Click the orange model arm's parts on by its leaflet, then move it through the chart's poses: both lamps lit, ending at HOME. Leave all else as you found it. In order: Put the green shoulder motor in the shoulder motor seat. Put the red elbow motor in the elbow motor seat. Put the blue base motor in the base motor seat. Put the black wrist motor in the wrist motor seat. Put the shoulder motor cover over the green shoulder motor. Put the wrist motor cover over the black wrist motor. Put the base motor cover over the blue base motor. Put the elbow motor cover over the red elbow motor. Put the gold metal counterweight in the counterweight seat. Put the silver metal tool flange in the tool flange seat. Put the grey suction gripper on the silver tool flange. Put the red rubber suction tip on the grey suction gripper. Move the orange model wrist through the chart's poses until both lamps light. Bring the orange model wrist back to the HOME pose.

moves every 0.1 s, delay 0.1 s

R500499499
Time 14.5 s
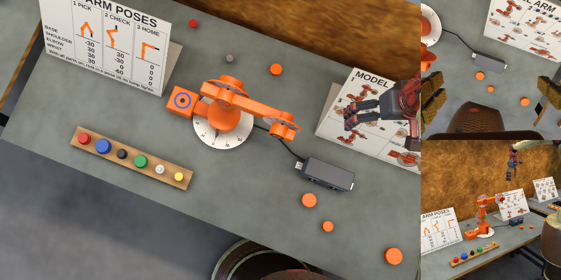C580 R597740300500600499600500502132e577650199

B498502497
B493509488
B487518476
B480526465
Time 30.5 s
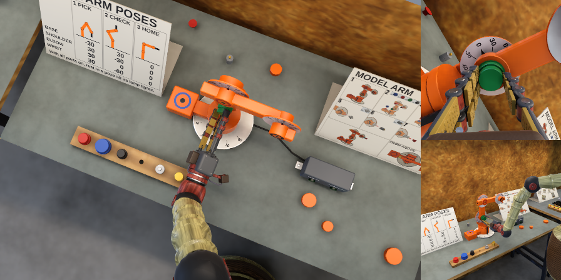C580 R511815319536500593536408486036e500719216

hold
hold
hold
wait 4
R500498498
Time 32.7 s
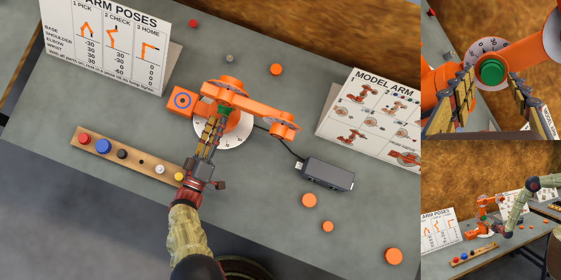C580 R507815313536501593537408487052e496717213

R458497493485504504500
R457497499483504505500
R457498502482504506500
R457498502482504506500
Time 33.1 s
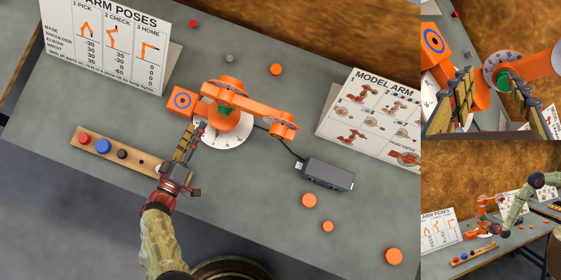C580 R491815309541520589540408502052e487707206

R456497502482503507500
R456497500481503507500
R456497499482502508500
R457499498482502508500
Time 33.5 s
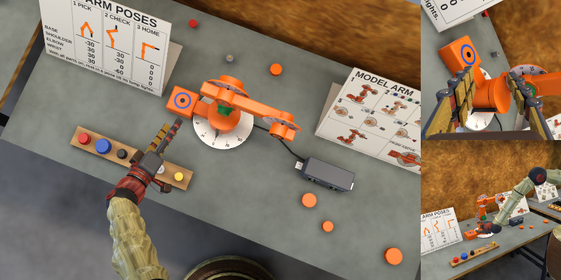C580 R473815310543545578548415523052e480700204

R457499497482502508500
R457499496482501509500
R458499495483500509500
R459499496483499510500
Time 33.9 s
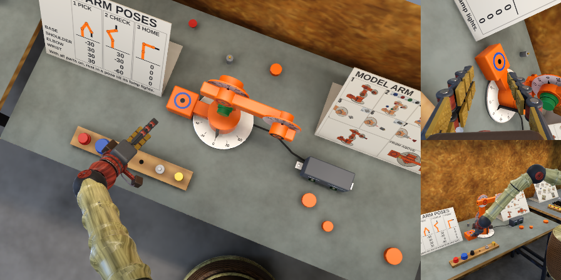C580 R454815309538568563558429541052e475696205

R459500496483499510500
R459500497483499510500
R459501496483498510500
R460502497483498510500
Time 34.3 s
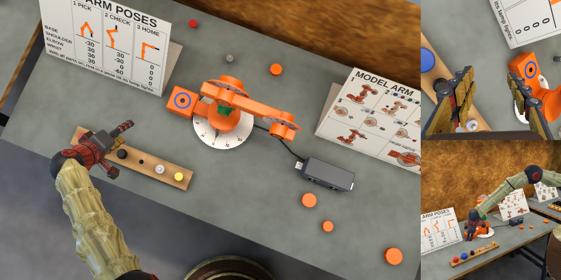C580 R436816308528585544565449556052e471697209

R461503498483497510500
R462504499483497510500
R463506499483496510500
R464509500484496509500
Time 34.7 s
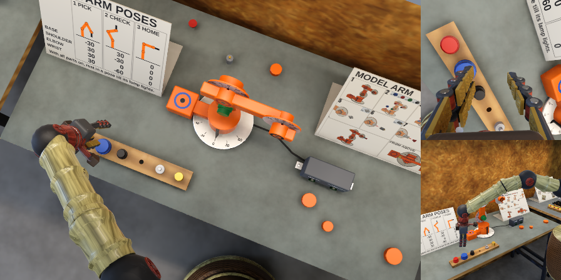C580 R419817308514596523568473568052e468706216

R468513500486496508500
R474519499489497507500
R483523499492498505500
R492521499
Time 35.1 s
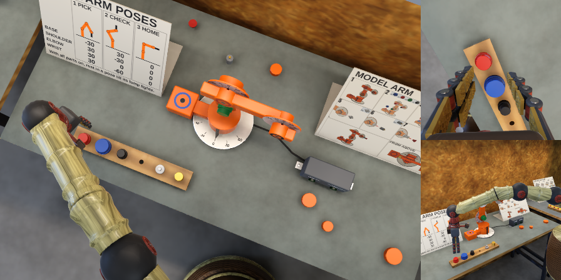C580 R404823308503600504566496575052e463725224

R499516498499500501500
R501507497
hold
hold
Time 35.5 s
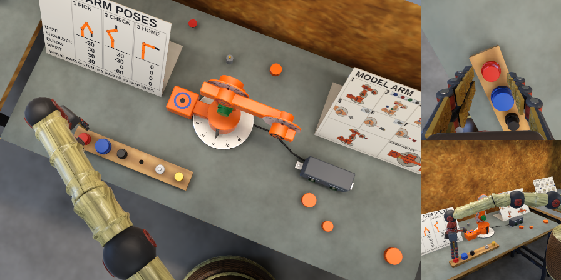C580 R401830309501600500565500576052e462735226

hold
hold
R503499497
hold
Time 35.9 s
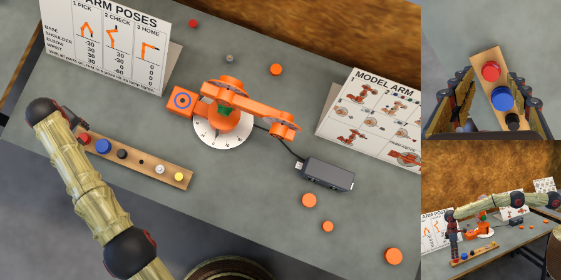C580 R401830309501600500565500576052e462735226

R503498496
R502497497
hold
R501498498500500500494
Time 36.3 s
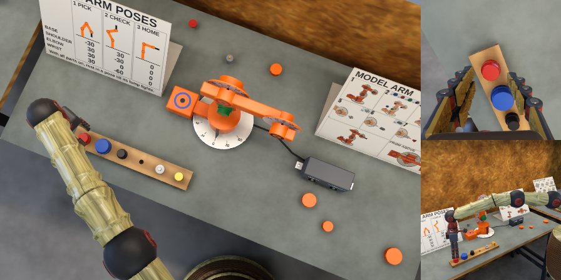C580 R402831308501600500565500576052e462734226

R502502497
R502509497500500501500
R502514496
R502516497
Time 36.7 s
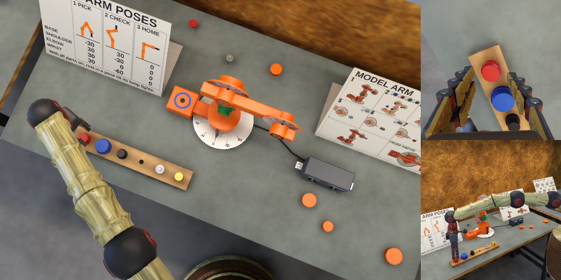C580 R402833308500600500565500576050e462735226

R502513497
R502511497
R502505497
hold
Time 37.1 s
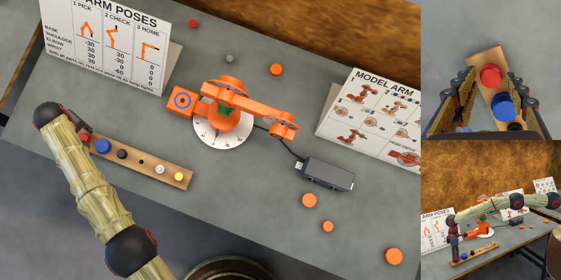C580 R402839308500600499565500576046e462739226

hold
hold
R502498497500500500474
hold
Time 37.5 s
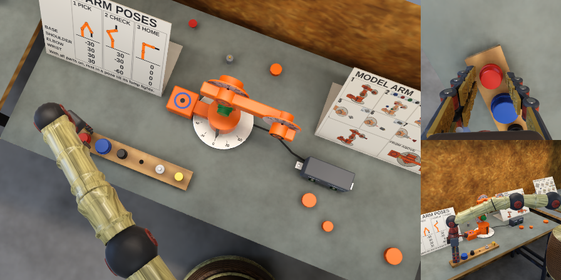C580 R402840308500600500565500576046e462738226

hold
R501498498
hold
hold
hold
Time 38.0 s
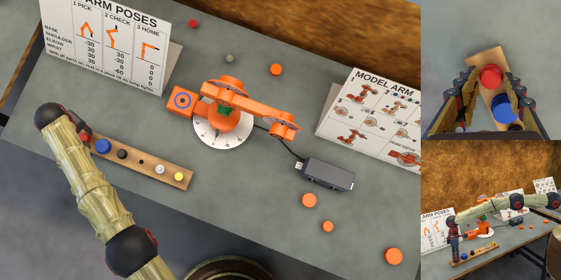C580 R402840308500600499565500576036e462739226

hold
hold
hold
hold
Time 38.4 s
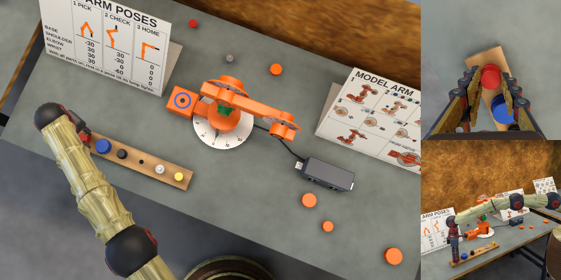C580 R402840308500600499565500576029e462739226

R502490497
R502481497
R504470498502500500500
R510465497503500498500
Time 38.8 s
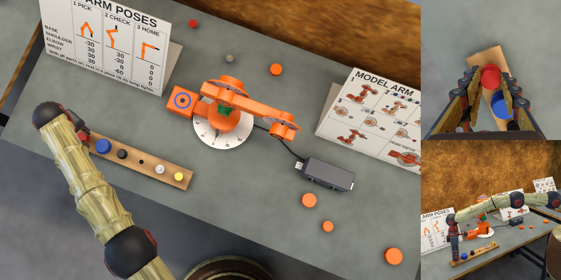C580 R402836308500600500565500576029e463736226

R518461497507500496500
R526461496512499494500
R533464496515499492500
R536467496517499491500
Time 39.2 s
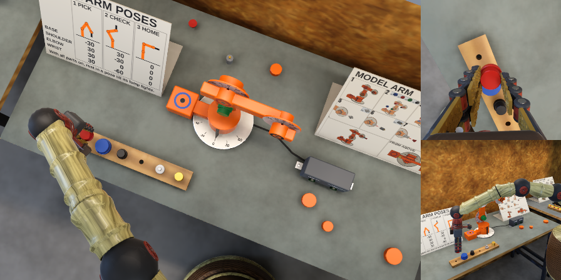C580 R410821307505599513564487575029e466716221

R538471496517499490500
R538473496517498489500
R538474496516498489500
R539475495516498489500
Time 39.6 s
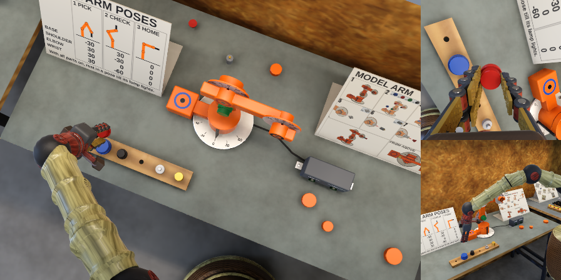C580 R426810306517592537559461571029e471696210

R540475495517498490500
R541475495517498490500
R541476494517498490500
R542476494517499490500
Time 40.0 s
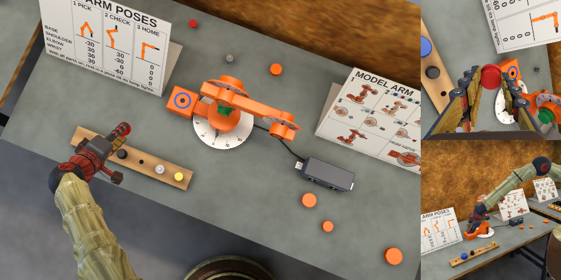C580 R442800304526577557550438561029e477685200

R542477493517499489500
R542477493517498489500
R543478492517498490500
R544478492517498490500
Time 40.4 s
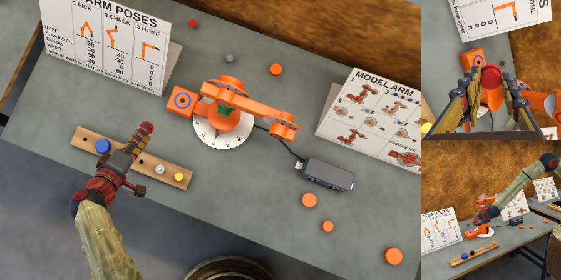C580 R459791302534557575538419545029e484680192

R544479491518498490500
R544480491518498490500
R545481491517498490500
R546481491517499490500
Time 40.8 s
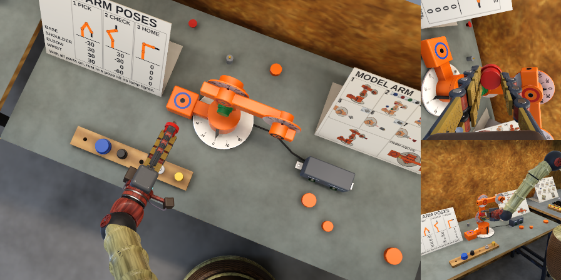C580 R477783299536533587525406525029e491679186

R546483494517499491500
R545484497517499492500
R540486503514499493500
R534489509510500495500
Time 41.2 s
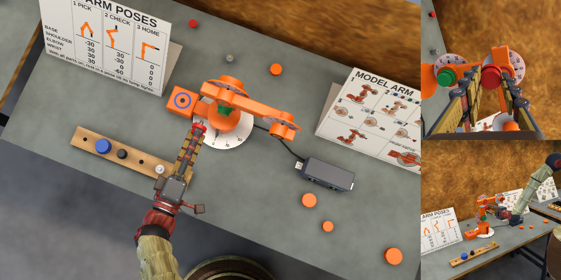C580 R495777297536508593513401503029e497681186

R526492513506501497500
R517496513
R509497508
R503498502
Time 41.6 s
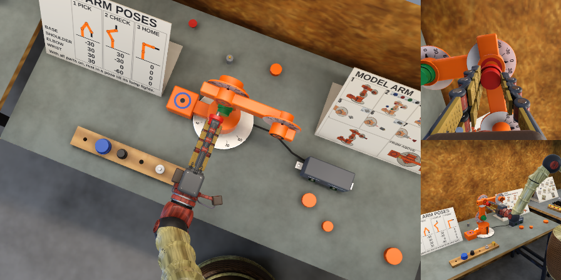C580 R504775303537500593510401496029e502684191

hold
hold
R501498499
hold
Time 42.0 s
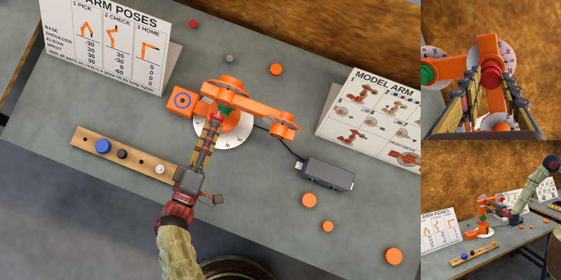C580 R504775303537500593510401496029e502684191

hold
R500497500
hold
hold
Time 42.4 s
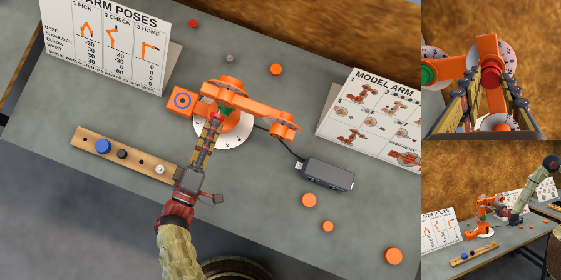C580 R504775304537500593510401496029e502684191

hold
R501498499
R502498501
R503498503
R504498504
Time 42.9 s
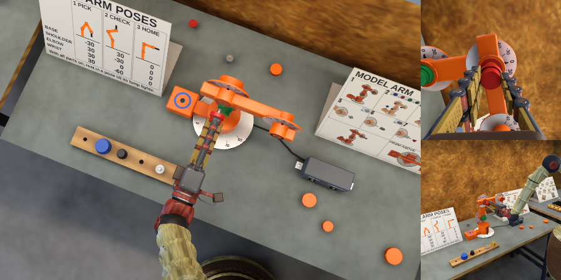C580 R505775304537500593510401496029e502685192

R504498503501499500500
R503498503
R503498503
R503498503
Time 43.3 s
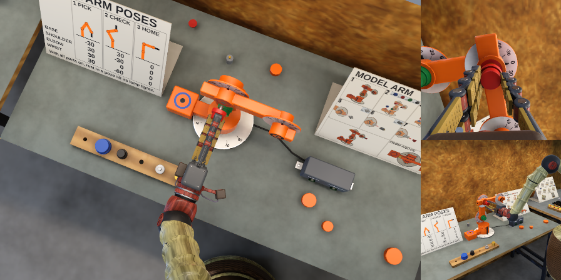C580 R506775307536499593510401496029e503685193

R503498503
R503498504
R502497504
R502498503
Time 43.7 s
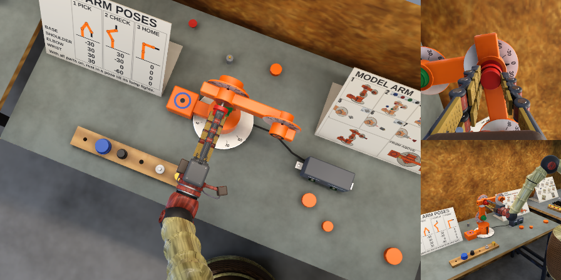C580 R507775309536499593510401496029e504686194

R502498503
R503498503
R503498504
R503498504
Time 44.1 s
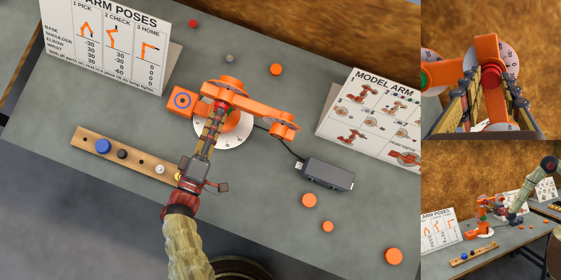C580 R508775311536499593510401496029e504686195

R503498503
R503498504
R504498506
R505498508
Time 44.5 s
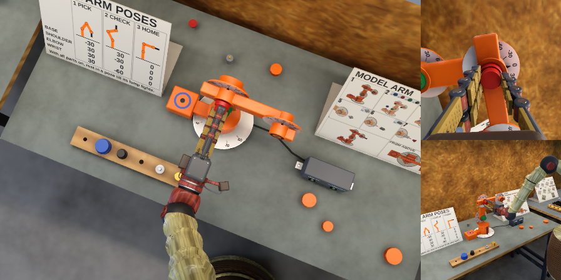C580 R508775311536499593509401496029e504687196

R505498510
R505498510
R505498511
hold
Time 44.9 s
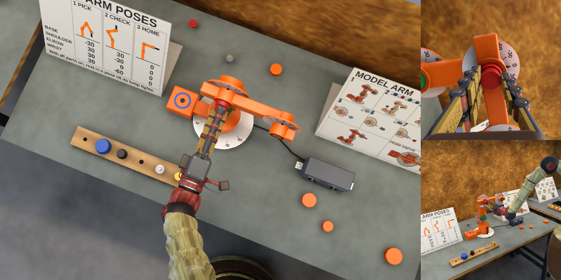C580 R508775312536499593509401496029e505687196

R502499501
hold
hold
R503499502
hold
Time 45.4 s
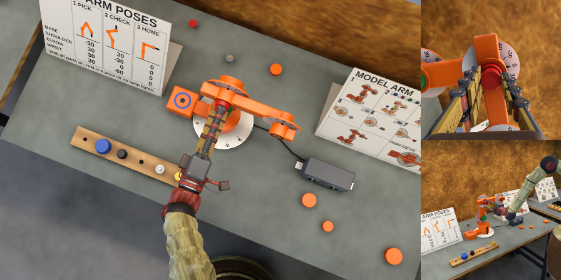C580 R508775312536499593509401496029e504687196

hold
R501498499
hold
hold
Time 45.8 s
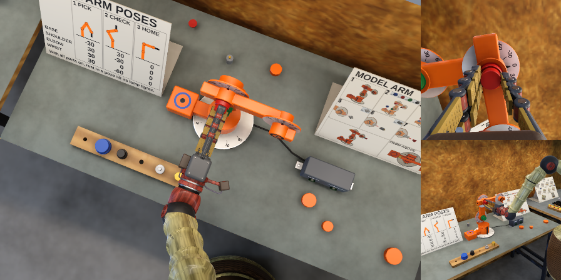C580 R508775312536499593509401496029e504687196

hold
R500497498
hold
hold
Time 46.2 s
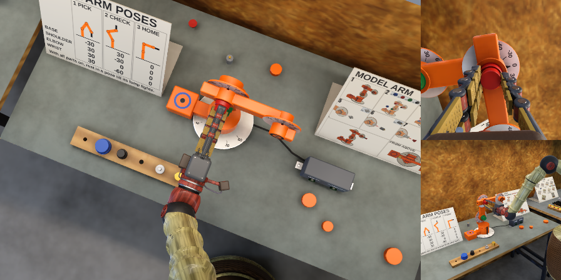C580 R508775312536499593510401496029e504686196

hold
R500498498500500500528
hold
hold
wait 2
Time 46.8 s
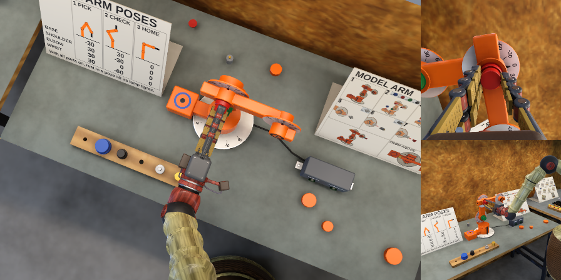C580 R508775312536499593510401496029e504686195

R501498498
hold
hold
hold
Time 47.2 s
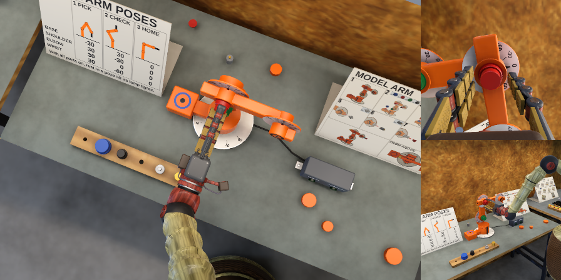C580 R508775311536500593509401496057e504686195

hold
R500498497
R498498491
R494499484
R486503477498501501500
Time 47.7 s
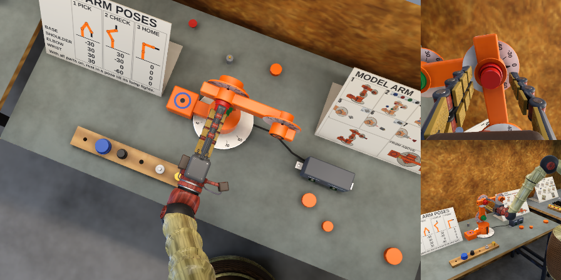C580 R507775310536500593509401496058e504686195

R478507476494501503500
R471512482489502505500
R468516490486503507500
R467518497484504508500
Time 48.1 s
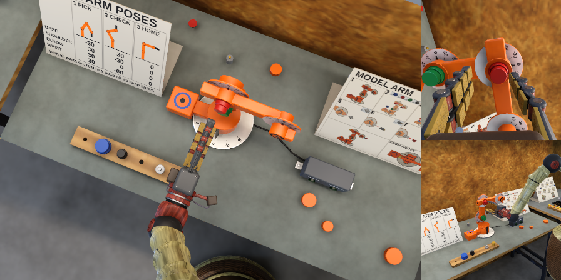C580 R499778302537508592513401504057e500683190

R467518501483504509500
R467518502483503509500
R468517502483503509500
R468517501483504510500
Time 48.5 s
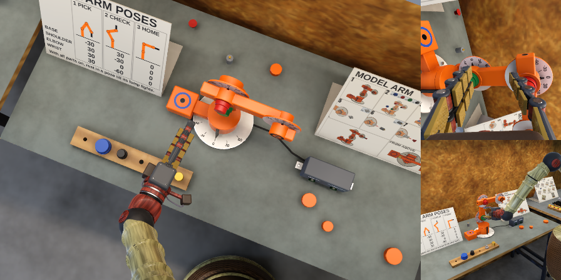C580 R485787302540533585525406525057e494680189

R467516502484504510500
R466517501484504510500
R466516501484504510500
R465515500484504511500
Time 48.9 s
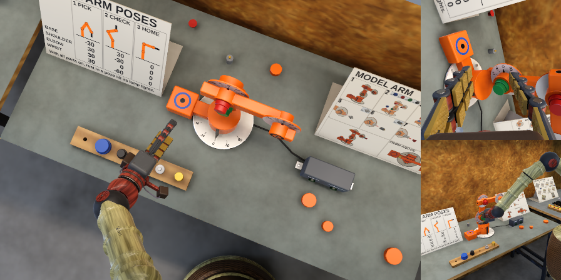C580 R471795303539557572539419544057e488680193

R465515499485504511500
R465515498485503511500
R465515497484503511500
R464515498484503512500
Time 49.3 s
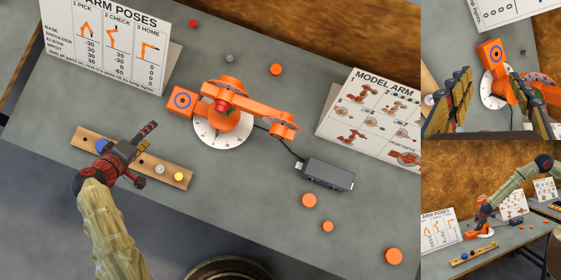C580 R456802303533577555552437557057e483683199

R463515498485504512500
R464516497485503511500
R463516497484502511500
R464517497484502512500
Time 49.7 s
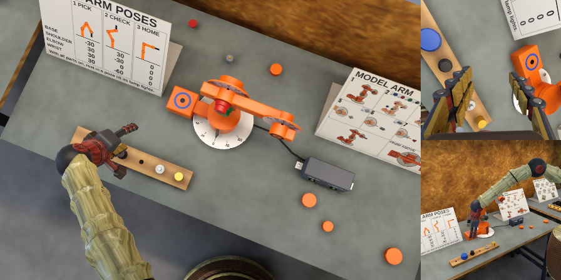C580 R440809303522591535564459565057e478689207

R465518498484502512500
R468520497485502511500
R472522498486502510500
R478525498489501507500
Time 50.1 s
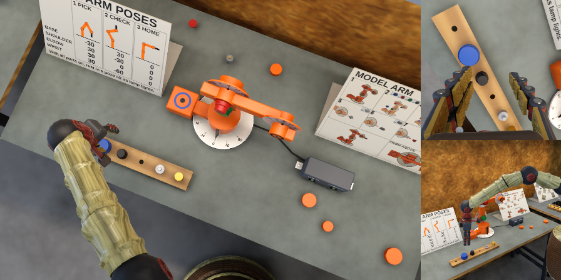C580 R425817303508599513570485570057e473701216

R485526498492501505500
R492523497496501503500
R498516497498500502500
R501507497
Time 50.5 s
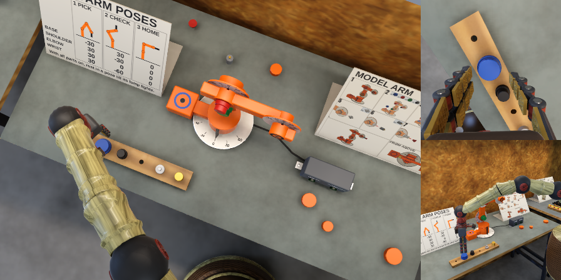C580 R417828303501600500572499570057e470714222

R502502498
hold
hold
R501505498
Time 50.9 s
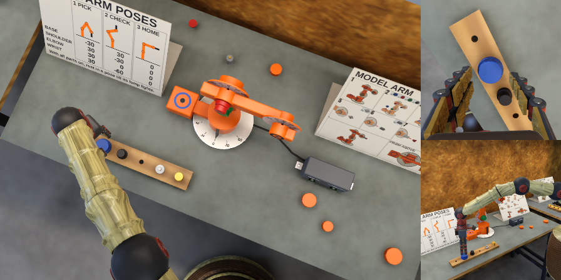C580 R417831302500600499572500570057e470716223

R501512497501500501500
R501517496
R501515497
R502513497
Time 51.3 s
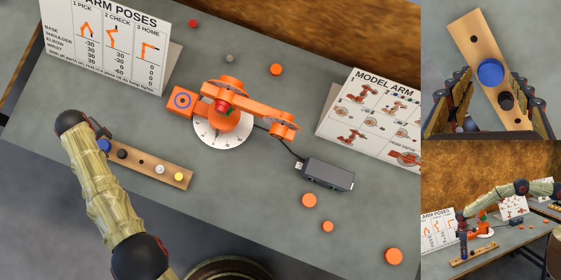C580 R417835302500600500572500570057e470718223

R501510498
R501505498
hold
hold
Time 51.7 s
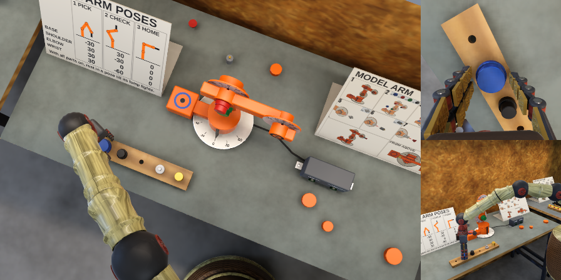C580 R417841302500600500572500570057e470720224

hold
hold
hold
R501498499501500500474
hold
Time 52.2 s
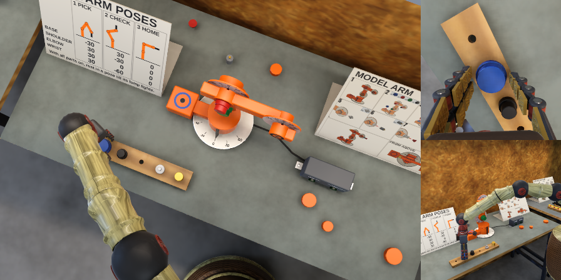C580 R417841302500600500572500570057e470720224

hold
hold
hold
hold
